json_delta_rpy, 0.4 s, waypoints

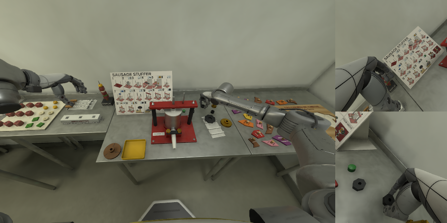R 759 -309 39, 0 0 -100, 93 37 0, 15, tips 15 27 134, 17 70 135, 7 48 71, -11 45 62. L 558 379 314, 17 -5 -98, -95 26 -17, 60, tips 12 -13 134, 25 -89 135, 7 -89 136, -11 -90 132. Base. Head -3 46. Camera 137 -4 637, 69 -4 -72, -5 -100 0

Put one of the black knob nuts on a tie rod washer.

{"right": {"position": {"x": -30.6, "y": 27.0, "z": 82.6}, "rotation": {"roll": 0.0, "pitch": 0.3, "yaw": 0.7}, "grip": 0.00, "thumb": {"thumb_x": 1.0, "thumb_y": 14.0, "thumb_z": -3.0}, "index": {"index_x": 1.7, "index_y": -13.1, "index_z": -3.6}, "middle": {"middle_x": 0.0, "middle_y": 1.0, "middle_z": -3.9}, "ring": {"ring_x": 0.0, "ring_y": 0.8, "ring_z": -2.0}}, "left": {"position": {"x": -0.8, "y": 0.0, "z": 0.4}, "thumb": {"thumb_x": -0.1, "thumb_y": 0.7, "thumb_z": 0.0}, "middle": {"middle_x": 0.0, "middle_y": -0.8, "middle_z": -0.2}, "ring": {"ring_x": 0.0, "ring_y": -0.2, "ring_z": 0.0}}, "base": {"forward": -0.1, "left": 0.0, "turn_left": 0.0}}
